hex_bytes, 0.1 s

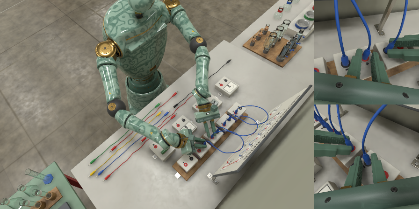R 115 967 348, 82 56 8, 10 -1 -100, 18. L 161 966 395, 19 58 -80, -97 0 -23, 18. Base. Camera 1854, -9 85 51, 99 11 0

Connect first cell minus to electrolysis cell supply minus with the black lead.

83180377E800800800D538327FD784800800800C51800800800
